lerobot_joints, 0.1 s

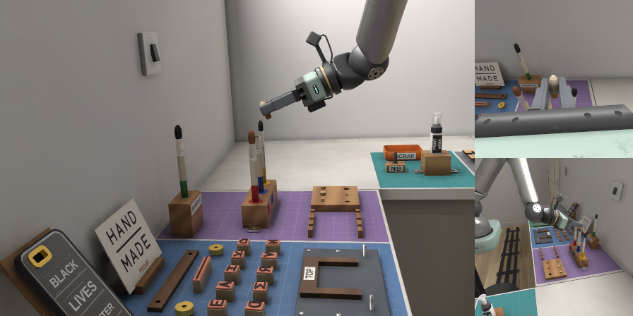R joints 5 36 -44 119 -59 -67 44, 578 -268 222, 92 9 -37, 10 -100 0, 15. Torso joints 518. Base. Camera 442 718 374, 20 -95 -25, -98 -19 -7
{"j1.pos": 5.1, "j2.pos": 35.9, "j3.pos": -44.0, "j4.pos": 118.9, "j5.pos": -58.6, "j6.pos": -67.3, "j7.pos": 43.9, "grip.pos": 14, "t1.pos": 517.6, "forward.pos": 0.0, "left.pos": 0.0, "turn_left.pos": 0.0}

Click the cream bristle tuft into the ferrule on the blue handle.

{"j1.pos": 8.5, "j2.pos": 41.0, "j3.pos": -37.3, "j4.pos": 121.2, "j5.pos": -43.5, "j6.pos": -81.4, "j7.pos": 33.6, "grip.pos": 0, "t1.pos": 517.7, "forward.pos": 0.0, "left.pos": -0.1, "turn_left.pos": 0.0}
